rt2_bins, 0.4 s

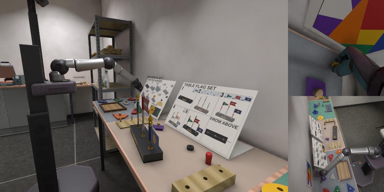R 801 -56 21, -3 -8 -100, 91 -41 0, 4, tips 15 32 124, 16 57 126, 6 44 74, -10 40 66, -21 39 59. Base. Camera -46 -1203 353, 57 80 -19, 81 -58 0

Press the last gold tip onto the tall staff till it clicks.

0 128 128 128 128 128 128 255 128 133 126 129 123 126 128 128 126 128 128 125 129 127 125 128 128 128
